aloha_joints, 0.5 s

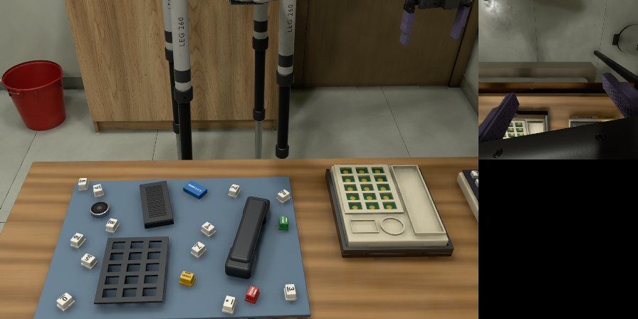R joints 13 112 -76 101 -66 98 -88, 587 314 218, 0 0 -100, 0 100 0, 110. Torso joints 572. Base. Camera 1476 -325 725, -75 18 -64, 24 97 0
[0.230, 1.950, -1.330, 1.763, -1.149, 1.718, -1.531, 1.00, 0.572, 0.000, 0.000, 0.000]

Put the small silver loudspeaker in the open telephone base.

[0.231, 1.950, -1.329, 1.764, -1.148, 1.718, -1.530, 1.00, 0.572, 0.109, -0.057, -0.145]
